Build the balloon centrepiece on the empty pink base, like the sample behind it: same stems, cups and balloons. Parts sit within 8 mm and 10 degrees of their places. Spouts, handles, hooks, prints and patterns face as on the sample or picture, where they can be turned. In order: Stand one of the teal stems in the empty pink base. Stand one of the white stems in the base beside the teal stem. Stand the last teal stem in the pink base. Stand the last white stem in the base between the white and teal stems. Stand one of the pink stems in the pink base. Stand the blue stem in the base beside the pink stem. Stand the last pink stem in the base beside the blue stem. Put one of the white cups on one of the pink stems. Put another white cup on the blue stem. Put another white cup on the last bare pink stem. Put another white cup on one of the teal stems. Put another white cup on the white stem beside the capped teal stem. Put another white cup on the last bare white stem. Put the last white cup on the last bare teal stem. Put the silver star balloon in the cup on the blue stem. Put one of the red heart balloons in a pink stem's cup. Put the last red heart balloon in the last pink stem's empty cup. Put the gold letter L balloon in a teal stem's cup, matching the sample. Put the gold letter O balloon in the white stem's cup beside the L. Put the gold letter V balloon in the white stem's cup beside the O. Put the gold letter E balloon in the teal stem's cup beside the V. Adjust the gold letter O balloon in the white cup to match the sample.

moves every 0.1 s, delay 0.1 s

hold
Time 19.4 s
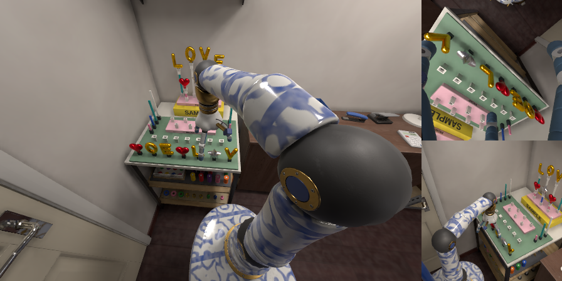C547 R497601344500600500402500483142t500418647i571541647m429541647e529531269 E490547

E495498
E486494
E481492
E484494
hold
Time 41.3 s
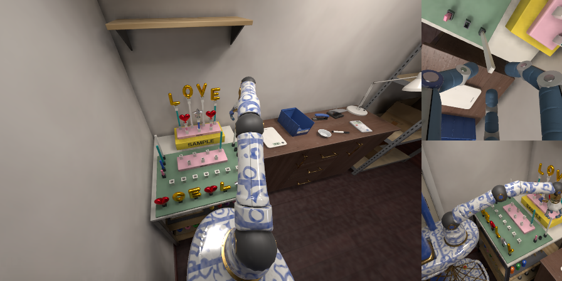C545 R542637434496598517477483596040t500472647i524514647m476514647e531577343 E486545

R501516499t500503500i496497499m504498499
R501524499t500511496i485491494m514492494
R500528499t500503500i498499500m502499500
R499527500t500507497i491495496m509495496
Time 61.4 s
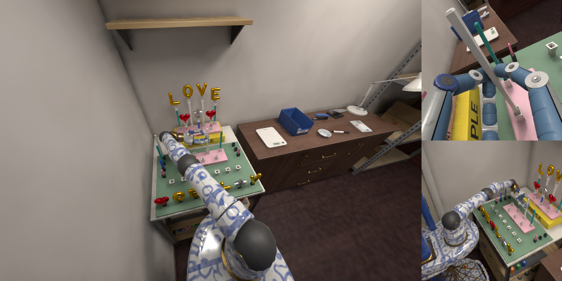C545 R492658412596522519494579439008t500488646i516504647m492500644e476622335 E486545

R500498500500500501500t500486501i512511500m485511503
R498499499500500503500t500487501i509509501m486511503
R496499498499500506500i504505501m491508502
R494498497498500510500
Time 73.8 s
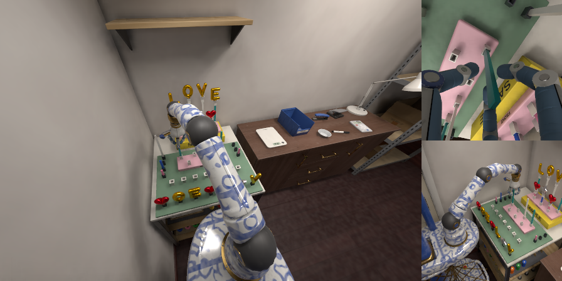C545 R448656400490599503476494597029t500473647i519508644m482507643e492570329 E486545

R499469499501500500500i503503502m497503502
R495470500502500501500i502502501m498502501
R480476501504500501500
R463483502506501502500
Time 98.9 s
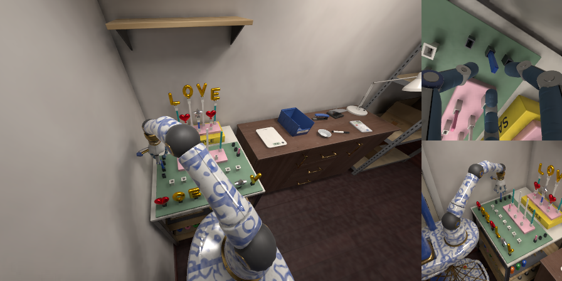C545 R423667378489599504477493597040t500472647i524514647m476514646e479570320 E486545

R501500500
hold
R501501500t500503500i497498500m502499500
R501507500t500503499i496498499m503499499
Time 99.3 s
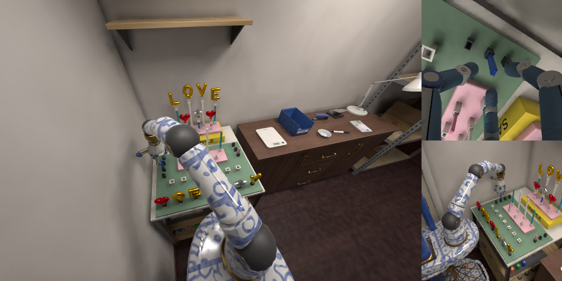C545 R422667378489599504477493597040t500472647i524514647m476514646e479570320 E486545

R501514500t500511496i486492494m514492494
R500518501t500503500i498499500m503499500
R500518500t500507498i491495496m508495497
R500514500t500497502i505503503m496502503
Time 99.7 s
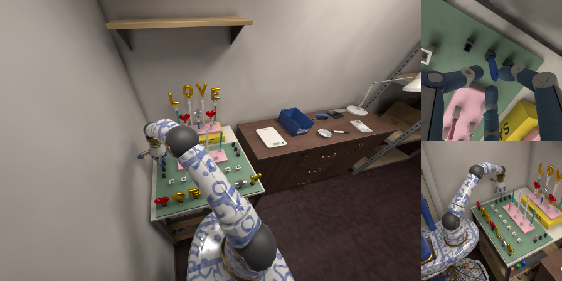C545 R422672378489599504477493597021t500480644i515509644m484509644e478573321 E486545

R501511500
hold
R500501500
Ri501500500
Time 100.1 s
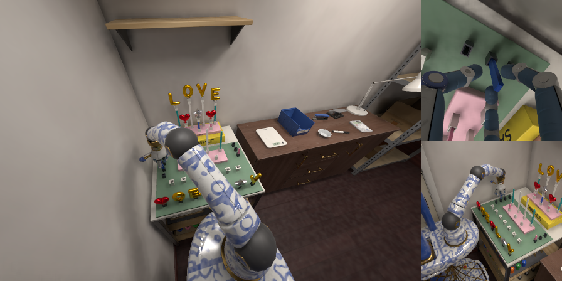C545 R423677378489599504477493597027t500478646i519511646m481510646e477575322 E486545

hold
Ri492495500m507496501
Ri485492493m515492492
Ri485492492m515492492
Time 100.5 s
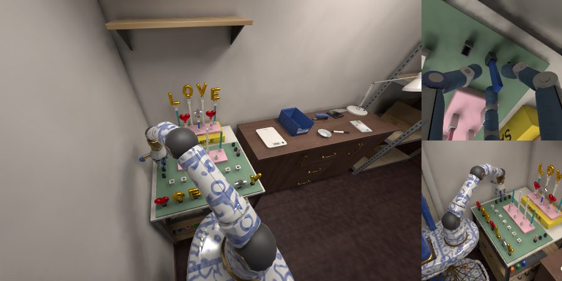C545 R423677378489599504477493597029t500477646i520511647m481511647e477575322 E486545

Ri486492491m514492491
Ri485494491m515494491
Ri484495491
Rm515496491
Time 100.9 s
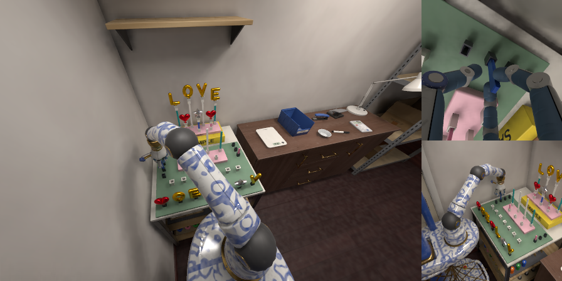C545 R423677378489599505477493597015t500477646i511504643m489504643e477575322 E486545

Ri485496491
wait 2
R500490499
R501481498
R503472498
R509472497
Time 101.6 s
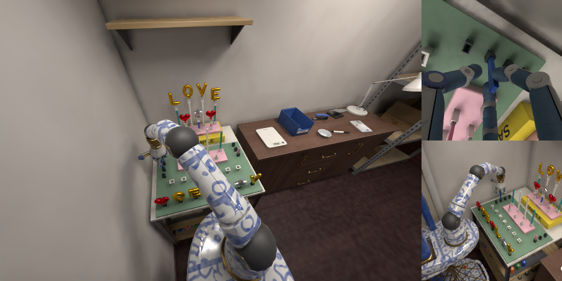C545 R423672378488599505477493597015t500477646i511502642m489503642e478573321 E486545

R524478493
R540486488
R549491489e526469488
R553493493e527474490
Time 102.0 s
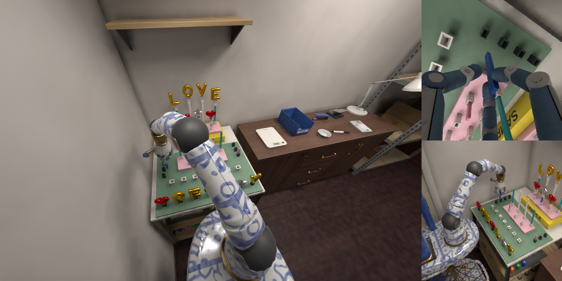C545 R435664375488599505477492597015t500477646i511502642m489502642e485562317 E486545

R554493499e528479493
R554493504
R553493512
R551492519499499499500
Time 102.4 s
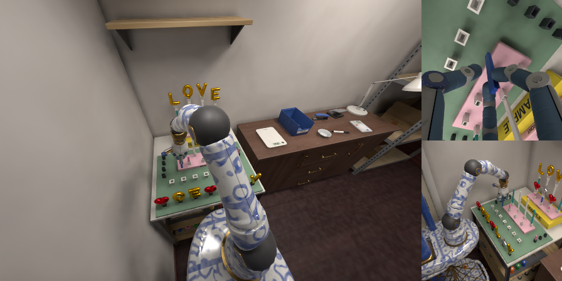C545 R455661374488599505477492597015t500477646i511502642m489502642e497552314 E486545

R548492525
R544493529
R537496530
R529498527
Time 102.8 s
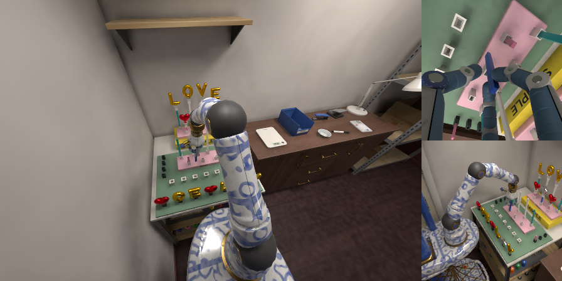C545 R479657386488599504476493597015t500477646i511502642m489502642e507551317 E486545

R519503518
R510507510
R504506504
hold
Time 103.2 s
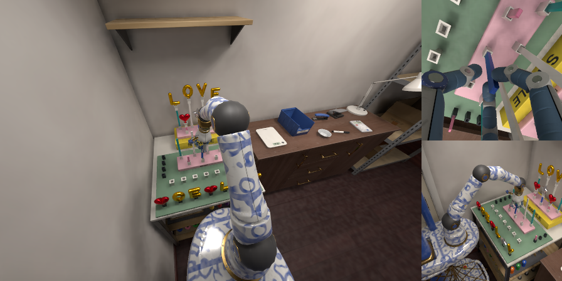C545 R486659393489599504476494597015t500477646i511502642m489502642e510554323 E486545

hold
hold
R499502500502501498500
R498504499504501497500
R498506498503501497500
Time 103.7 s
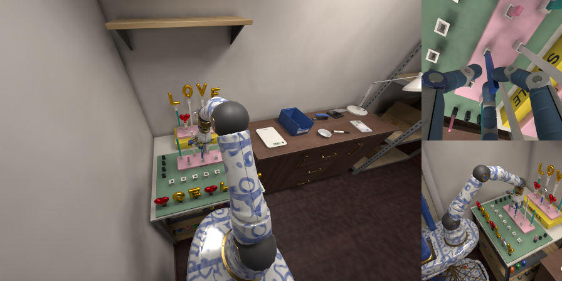C545 R486659393489599504476493597015t500477646i511502642m489502642e510554323 E486545

R499507499502501498500
R500509500
R500510500
R499512500
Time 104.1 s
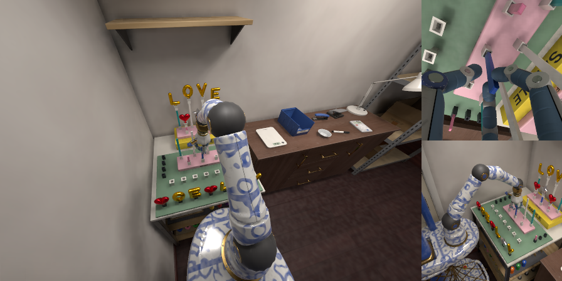C545 R485663393493599509477490597015t500477646i511502642m489502642e508554322 E486545

R499514500500500499500
R500517500
R500518500
R500517500
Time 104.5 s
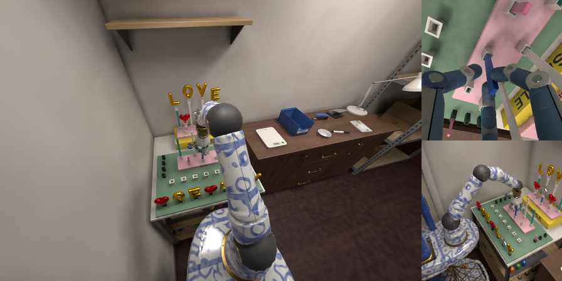C545 R485667393494599509477490597014t500477646i511501641m489501641e507556324 E486545

R500515499
R500510499
R500506500
Rm513499494
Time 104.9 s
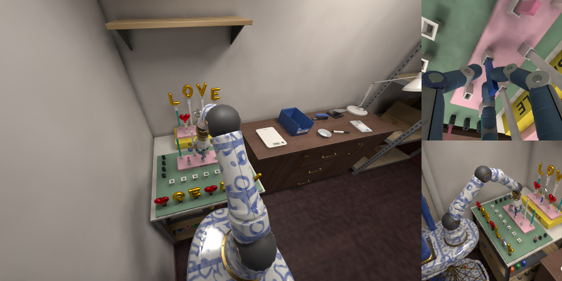C545 R485672393494599509477490597014t500477646i511500641m489501641e506558326 E486545

hold
Ri490498495m509499496
R500504499i496500499m504500499
R500502499i500501500m500500501
R500501499t500498500i501501501m499501501
R500500500t500497500i501501500m499502500
R500498500t500497500i502502500m499502500
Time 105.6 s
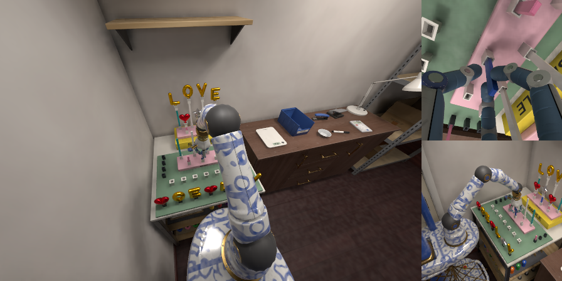C545 R485672393494599509477490597017t500476646i513500641m487501641e506558326 E486545

R500496500t500496500i506505501m495505501
R500489500t500498500i509509504m491510504
R500481500i508510504
R502474500i506508504m494507503
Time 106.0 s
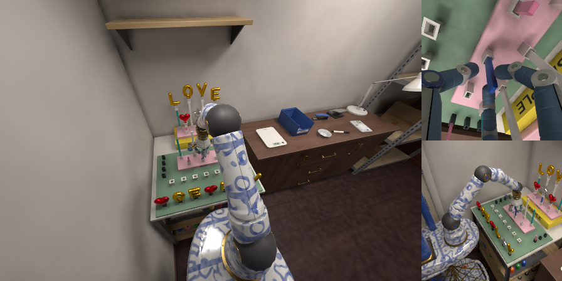C545 R485670393494599509477490597027t500472647i518505642m483506643e506557325 E486545

R506472501499500500500
R521479506498500499500i502503501m498502501
R537489510m498502501
R547500513498499499500
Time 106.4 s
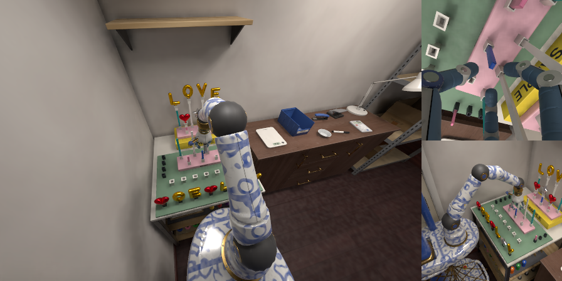C545 R489659394494600508477491597038t500472647i523513646m477513646e509554322 E486545

R550508513498499498500
R550512514498500498500
R550513513498500499500
R550513513499500499500
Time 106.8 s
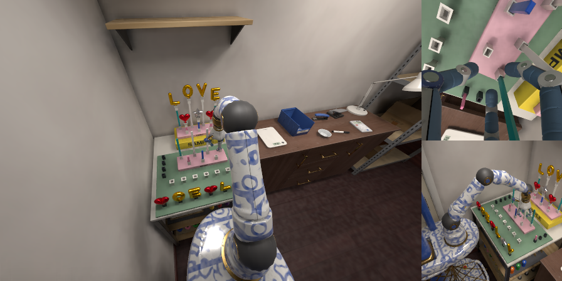C545 R508661399496600505476494597040t500472647i524514646m476514646e518556327 E486545

R550513514499500498500
R550513514498499498500
R548513513
R542512511499500499500
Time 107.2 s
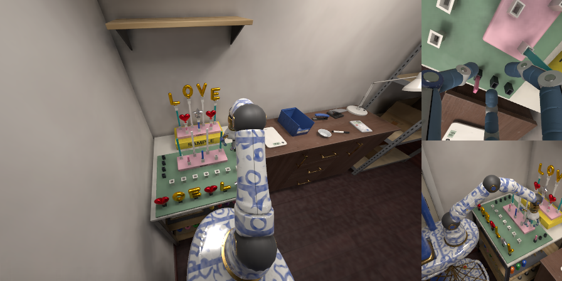C545 R532667406498600502476498597040t500472647i524514646m476514646e527563334 E486545

R534512508
R522512506500500498500
R512511503
R504506501500500499500
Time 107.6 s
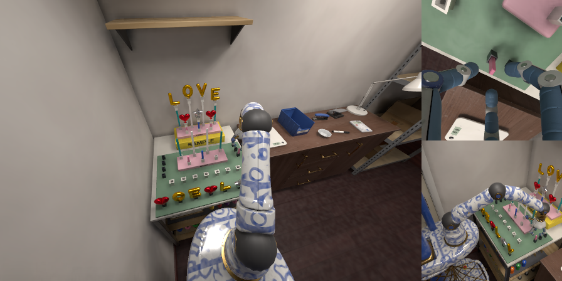C545 R547673409499600500475500597040t500472647i524514646m476514646e534570339 E486545

hold
hold
hold
R500507499t500505500i496498500m504498500
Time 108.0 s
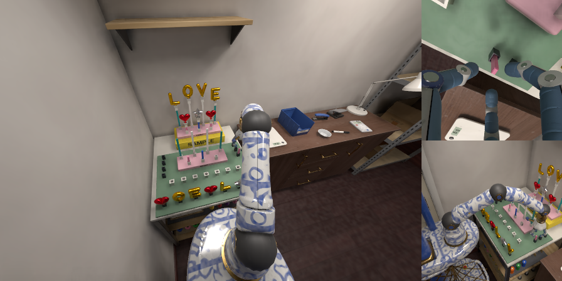C545 R548674410500600500475500597040t500472647i524514646m476514646e534571340 E486545

R500514498500501500500
R500517499m504498500
R500517500t500505498i493496497m507496497
R500515500t500501500i499499500m501499500
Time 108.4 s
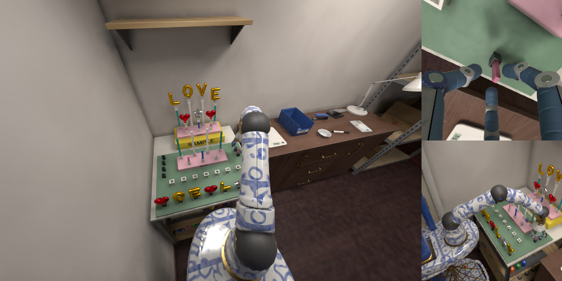C545 R548680409500600500476500597031t500477646i520512646m480512646e535573341 E486545

R500510500t500499501
R500505500t500498501
hold
hold
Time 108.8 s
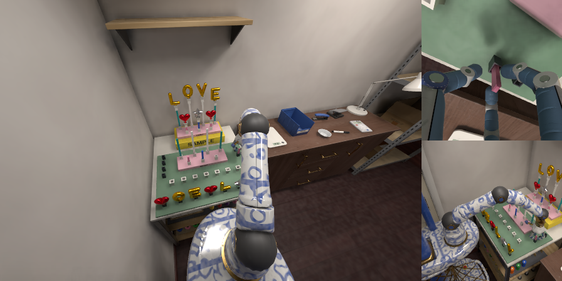C545 R548684409500600500476500597029t500477647i519511646m481511646e535576342 E486545

hold
Ri491495499m510495499
Ri485492492m515492492
Ri485492492m515492492
Ri486492491m514492491
Ri485493491m515493491
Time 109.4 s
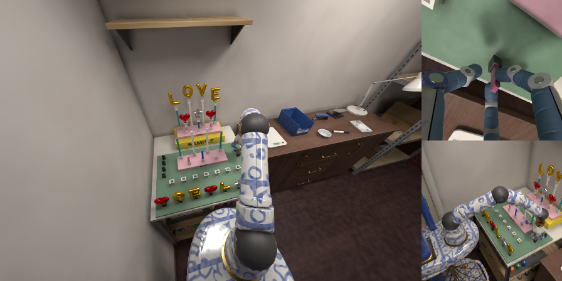C545 R548684409500600500476500597017t500477647i512506643m488506643e535576342 E486545

Ri485495491m515494491
Rm515496491
R501499498
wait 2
R501491498
R500482498
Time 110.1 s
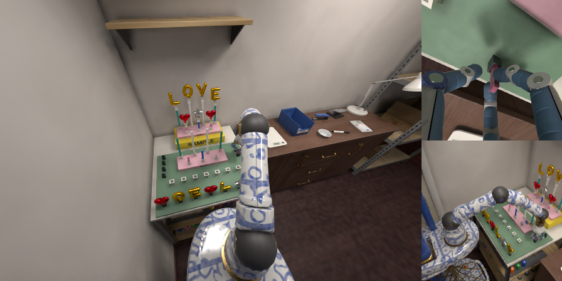C545 R548684409500600500476500597015t500477647i511504643m489504643e535576342 E486545

R499474498
R495471498
R480476495
R465482491
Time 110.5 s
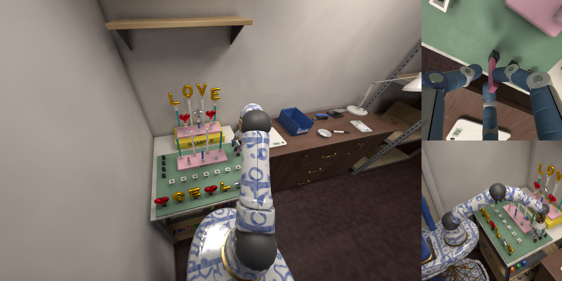C545 R546673409500600500476500597015t500477647i511503642m489503642e534571339 E486545

R455486488
R451488487
R451489487
R452490487
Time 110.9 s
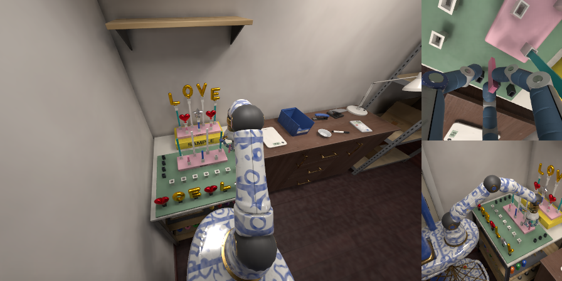C545 R527667404500600500476500597015t500477647i511502642m489503642e525563334 E486545

R458493489499499500500
R466496491
R477501494
R487505496
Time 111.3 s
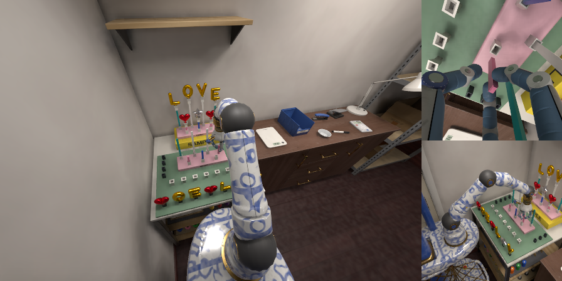C545 R510665399501600500475500597015t500477647i511502642m489503642e516559330 E486545

hold
R499502500
hold
hold
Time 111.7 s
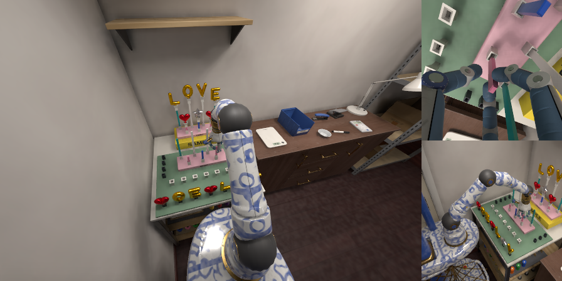C545 R508666398500600500475500597015t500477647i511502642m489503642e515560330 E486545

R501504499502501501500
R501508498503502502500
R501509499503501501500
R500510500
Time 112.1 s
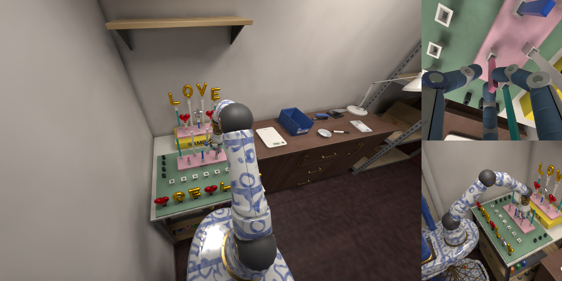C545 R508668398499600502477498597015t500477647i511502642m489503642e515559330 E486545

R499512501
R499514501
R500517500
R500519500
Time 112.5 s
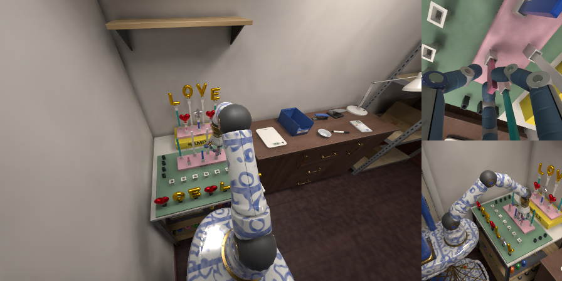C545 R508673399499600503477496597014t500477647i511501641m489501641e515561331 E486545

R500518500
R500516500
R500510500
R500506499
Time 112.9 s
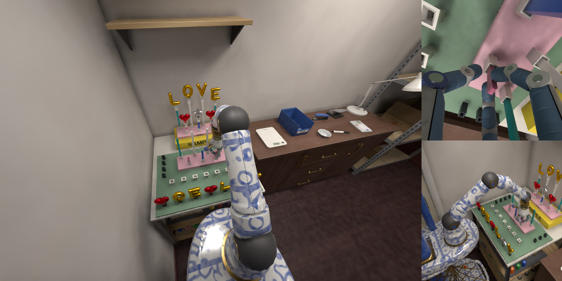C545 R508679399499600504477496597014t500477647i511500640m489501640e515564334 E486545

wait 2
R500504499i493499497m507499497
R500503499i499500500m501500500
R500502499t500499500i501501500m499501500
R500500499t500498500i501501500
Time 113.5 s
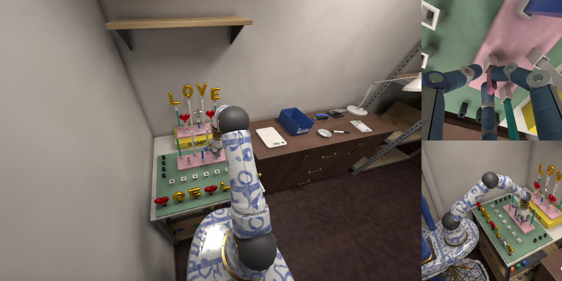C545 R508679399499600504477496597015t500477647i512500641m488500641e515564334 E486545

R500498500t500497500i501502500m499502500
R500496500t500496500i502502500m498502500
R500489500t500492500i511509503m489509503
R501482499t500490500i515513505m484513505
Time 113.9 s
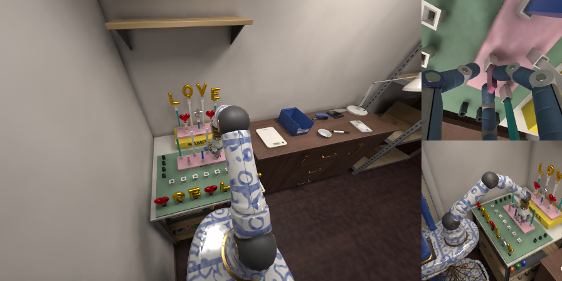C545 R508678398499600503477497597021t500473647i515502641m486503641e515564333 E486545

R503477495i514513505m486512505
R506478489499500500500m491508503
R513491476i504505501m496504501e503483485
R521507464499500500500m498503500
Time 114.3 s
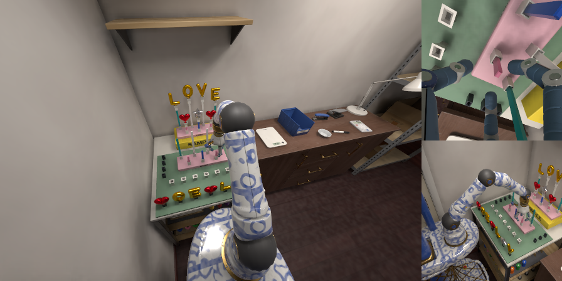C545 R510669395499600503477497597052t500464647i529516646m471516646e516558329 E486545

R526517459499499499500
R528521461498499499500i501501500m499501500
R527522470
R523523480498500500500
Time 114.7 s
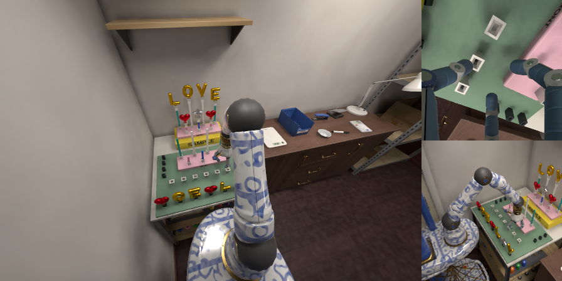C545 R521677378500600502476498597055t500464647i531518646m469518646e520553323 E486545

R514520490
R506515497
R502507499
hold
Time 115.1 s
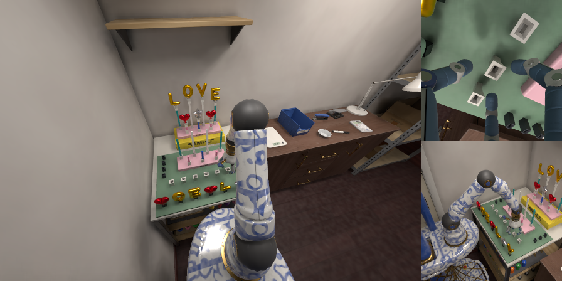C545 R526684374499600500476500597055t500464647i531518646m469518646e523555326 E486545

R500500500
hold
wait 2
R500508500t500505500i496498500m504498500
R500518500
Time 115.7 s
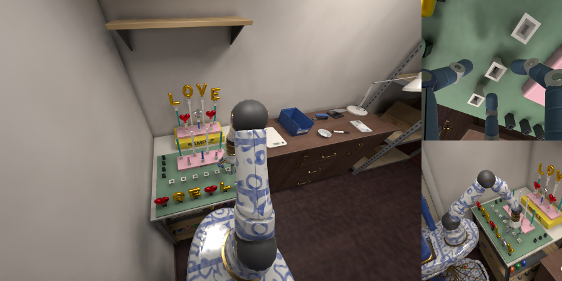C545 R526685374500600500476500597055t500464647i531518646m469518646e523555327 E486545

R500523500t500501500i499499500m501500500
R500522500t500506498i493495498m507496498
R500518500t500501500i499499500m501499500
R500513500t500504499i495497499m505497499
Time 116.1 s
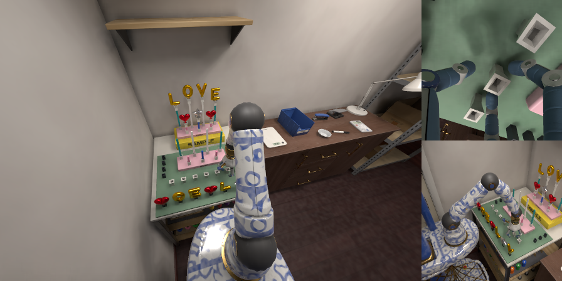C545 R526693374500600500476500597047t500469646i527516646m473516646e523561332 E486545

R500507499t500498501i502501501m498501501
hold
hold
hold
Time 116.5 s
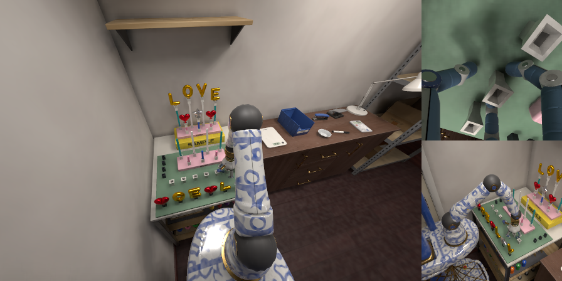C545 R526697374500600500476500597044t500469646i526515646m474515646e524563334 E486545

Ri493496502m507496502
Ri486492495m514492495
Ri485492494m515492494
Ri486492493m514492493
Ri487493493m513493493
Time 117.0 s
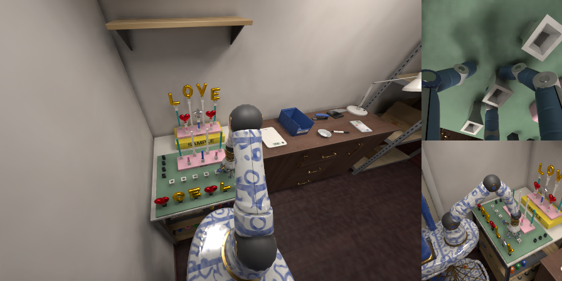C545 R526697374500600500476500597031t500469647i518510645m483510645e524563334 E486545

Ri486494492m514493492
Rm513495492
Ri486497493m513496493
R500500499
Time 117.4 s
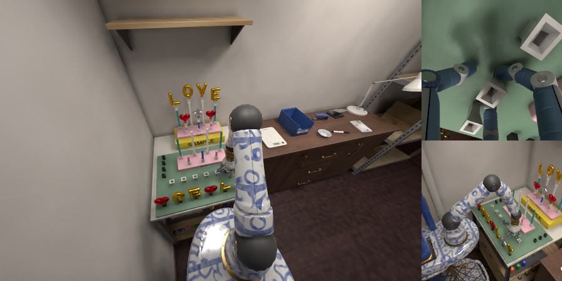C545 R526697374500600500476500597026t500469647i515505642m485506642e524563334 E486545

hold
hold
R500491499
R500481500
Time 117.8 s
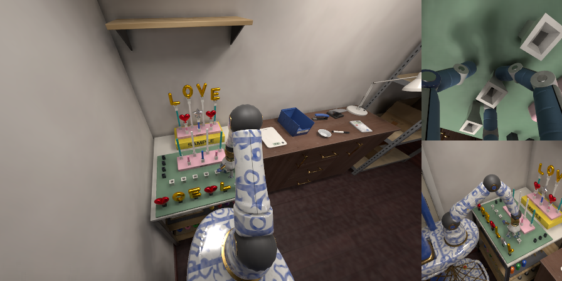C545 R526697374500600500476500597025t500469647i515506642m485506642e524563334 E486545

R496471504
R491465511499500499500
R484462520498500499500
R479463527
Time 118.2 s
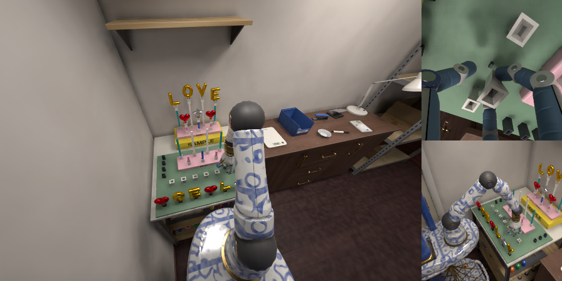C545 R524686376500600500476500597025t500469647i514505642m485504642e522557328 E486545

R476465532499500500500
R475468533499499500500
R477473530499499500500
R481479525499500500500
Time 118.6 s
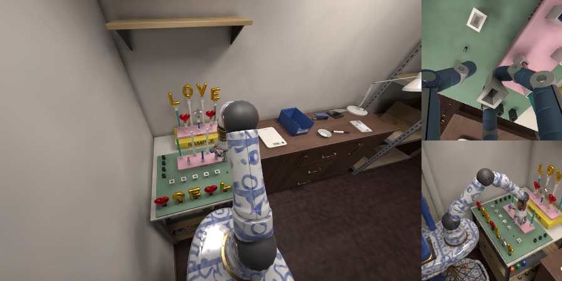C545 R516672388500600498476502597025t500469647i514505642m485504642e517556327 E486545

R486489518
R492498511
R496502505
hold
